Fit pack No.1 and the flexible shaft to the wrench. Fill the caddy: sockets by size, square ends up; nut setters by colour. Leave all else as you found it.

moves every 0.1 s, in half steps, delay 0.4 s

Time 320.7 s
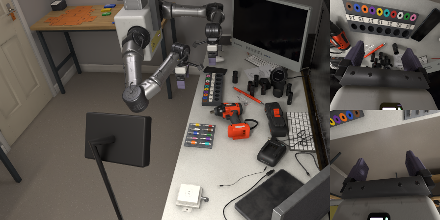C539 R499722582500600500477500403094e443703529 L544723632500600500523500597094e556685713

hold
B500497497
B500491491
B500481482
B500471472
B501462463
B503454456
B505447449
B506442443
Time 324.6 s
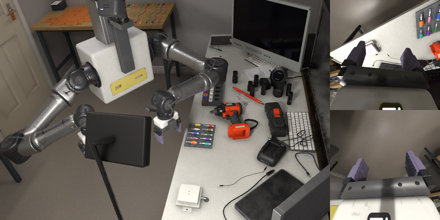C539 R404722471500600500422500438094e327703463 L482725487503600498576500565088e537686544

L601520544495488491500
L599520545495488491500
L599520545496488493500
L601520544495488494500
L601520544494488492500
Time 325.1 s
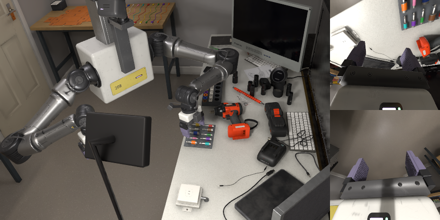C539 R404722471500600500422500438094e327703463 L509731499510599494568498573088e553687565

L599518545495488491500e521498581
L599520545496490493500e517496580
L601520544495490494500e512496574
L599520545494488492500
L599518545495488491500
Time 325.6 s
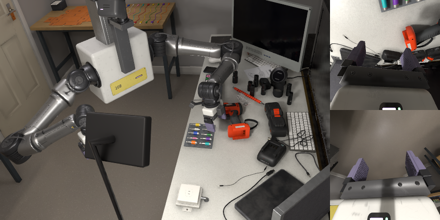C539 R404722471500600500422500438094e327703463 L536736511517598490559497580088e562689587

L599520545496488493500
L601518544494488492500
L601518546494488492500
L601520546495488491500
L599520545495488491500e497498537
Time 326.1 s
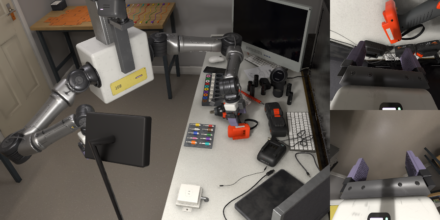C539 R404722471500600500422500438094e327703463 L563741523525596488551497586088e564688607

L598520543496488493500e497496531
L597518542495490494500e498498523
L591516541495490494500
L571512532495492494500
L548510523496494495500
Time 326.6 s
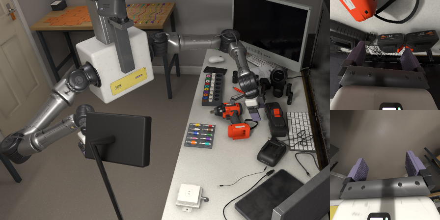C539 R404722471500600500422500438094e327703463 L590746535533594487541499591088e564689620

L523504509
L507502502
hold
hold
hold
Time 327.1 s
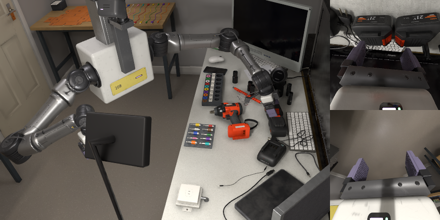C539 R404722471500600500422500438094e327703463 L609750544538591486534500594088e563690625

L501500507498488501497
L503500513497474505497
L504500517495466507500
L504500517495466507500
L504502520496464508500
L504502520495464509500
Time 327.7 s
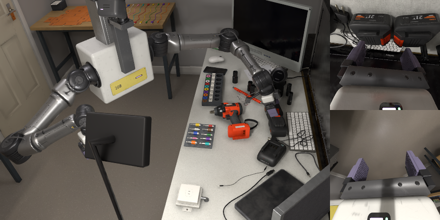C539 R404722471500600500422500438094e327703463 L609750545538592487528502596088e563690625

L503500519495464507500
L503502519495464507500
L503502519495466507500
L504500517494466508500e501492502
L505500519494464508500
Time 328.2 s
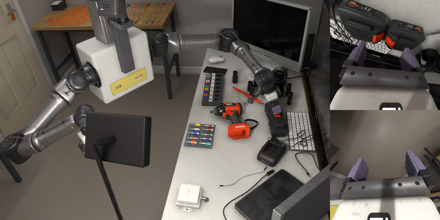C539 R404722471500600500422500438094e327703463 L610750550534594495495507600085e563691625

L505500519496464508500
L503502519496466508500
L501502517495466507500
L503502519494464508500
L503500519494464508500
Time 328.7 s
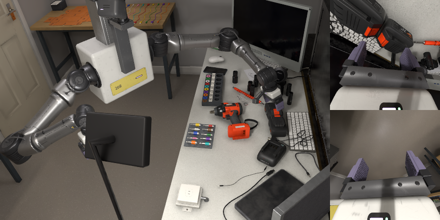C539 R404722471500600500422500438094e327703463 L611751555528596501462510592085e563690626

L503500519495464507500
L503502519496466508500
L504502517496466508500
L504500517495464507500
L504500517494464508500
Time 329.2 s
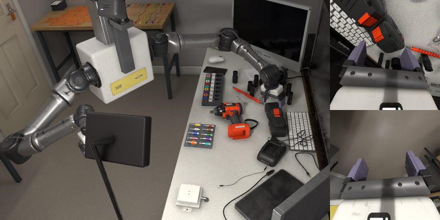C539 R404722471500600500422500438094e327703463 L612751559520598504434511574085e563690627

L501502517494466508500
L503502516495466507500
L503500516495464507500
L503500516494464508500
L504500517494464508500
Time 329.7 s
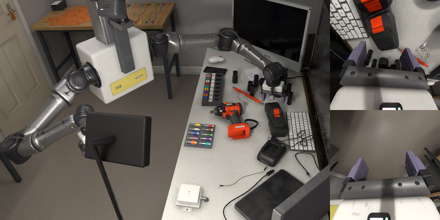C539 R404722471500600500422500438094e327703463 L613751564511599504413508548085e562691629

L503500519496466508500e499496506
L503504516496468508500e498492507
L502510512497478505500
L502516509498490501500
L501512504
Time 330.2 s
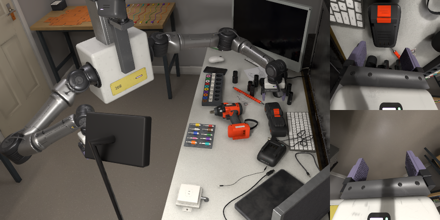C539 R404722471500600500422500438094e327703463 L614751569503600502401503516085e562691631

hold
L500500500500500500500
L500500500
L500504500
L500524500
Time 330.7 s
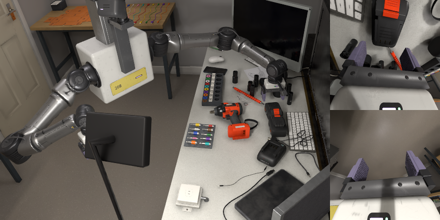C539 R404722471500600500422500438094e327703463 L614754571500600500400500503085e562691632

L500544500500498500500
L500560500
L501564502
L503552500
L502534499
L500516500
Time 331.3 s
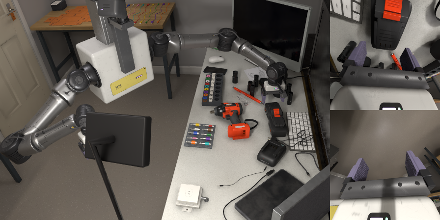C539 R404722471500600500422500438094e327703463 L614759571500600500400500502085e562693631

L500506500
hold
L500500500500500500475
hold
L500500500
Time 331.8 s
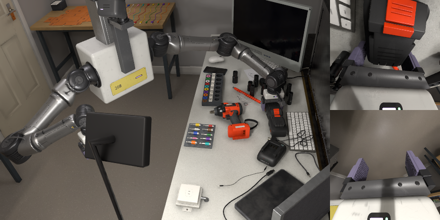C539 R404722471500600500422500438094e327703463 L614770571500600500400500502085e561698628

hold
hold
hold
hold
hold
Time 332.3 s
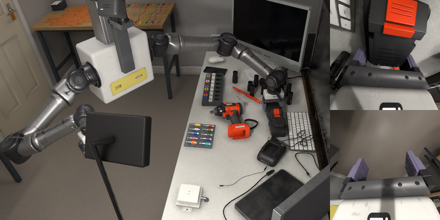C539 R404722471500600500422500438094e327703463 L614771571500600500400500502072e561698628

R521504493506494498486e518506490 L500478500
R544510487513486494500e534512482 L499454498
R569516479518480490500e548512473 L497428490495506494500
R583520475521476488500e558508470 L489416486491514489500
R586520475523474486500e564508470 L473422480489522486500
R586520475523472486500e566512474 L460436474488528482500
R585520474523472486500 L448454465486530480500
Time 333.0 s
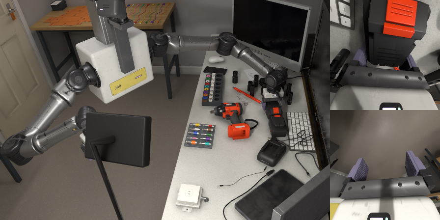C539 R408723469501600505425504434094e331704461 L613767571500600501400500502072e561696629

R586518473525474487500 L442464462486530480500
R586518475525474487500 L440474459485530482500
R586520475523472486500e581514485 L437480459485528482500
R585520474523472486500e584504485 L434484458486528480500
R584518472523474486500 L434484458486530480500
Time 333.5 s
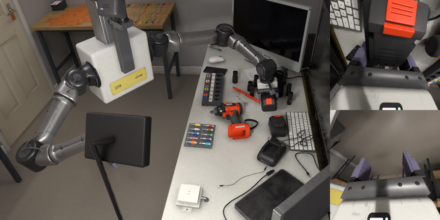C539 R431729463509596527444527421080e349708454 L605750565514599491404516522072e560689640

R585518474524474488500e591504494 L436482457486530480500
R585518474524474488500e596494496 L437480459488530482500
R584518472523474486500e599490501 L436482457486530483500
R578518475521476488500e599482504 L433482457485530482500
R564514480518480490500e586480507 L431482458486530480500
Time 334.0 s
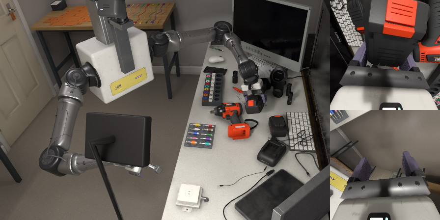C539 R453733456510586550469551419080e372713451 L588745554527592474418537544072e558688645

R547510485512486493500 L431482458486530480500
R524506491506492495500 L434482458486530480500
L436482460488530482500e506504482
R500500500 L444486466489524486500
L458488475491518489500
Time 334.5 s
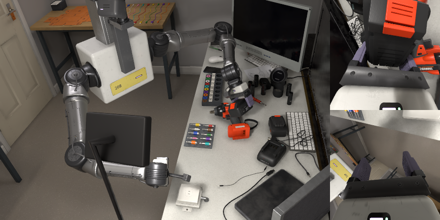C539 R474738449504573569493569428080e397710451 L570741543534582455441556558072e558689645

L479492487495510494500
L493494495
hold
hold
hold
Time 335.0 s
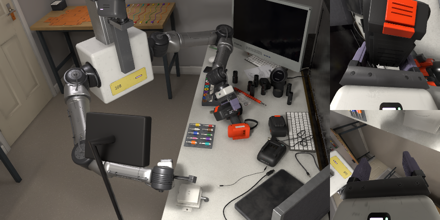C539 R477739448503571571497571429080e402709452 L555737533534572439466570563072e559691640

hold
L503498500
L503498500497500503500
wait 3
R502498499
R502490499e501490502 L500498500e500492500
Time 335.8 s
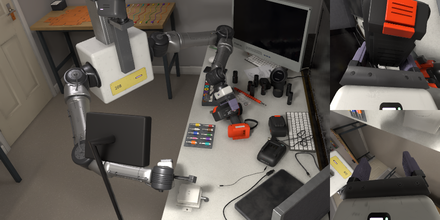C539 R477739448503571571497571429080e402709452 L554737533533571438467571563072e559692640

R500480500e501480502 Le500486497
R500474500e500472500 Le500480497
R500470500e500468500 Le500478497
R502464499e502464499 Le500478497
R502464499e503464500 Le499478496
R502468499e501468502 Le499478496
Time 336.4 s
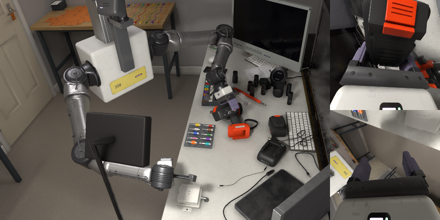C539 R477736448503571571497571429080e402707452 L554737533533570437467571562072e559690640

R500472500e500472500 Le499480498
R500482500e500482500 L500496503
R500490500e500490500
hold
hold
